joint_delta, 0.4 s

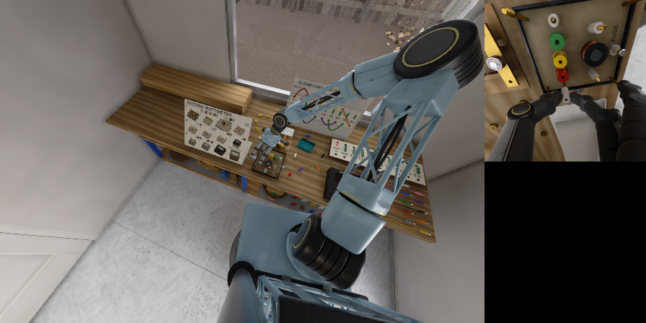R joints 23 51 45 121 -53 25 -99, 583 196 834, -1 24 -97, -93 36 10, 10, tips 0 -16 176, 30 101 173, 0 17 178, -30 100 174. Torso joints 529. Base. Camera 5 216 1663, 48 10 -87, 20 -98 0

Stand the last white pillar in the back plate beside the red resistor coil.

R491507487498491490507490t500506498i500500500m500491497r500500500 B500500500
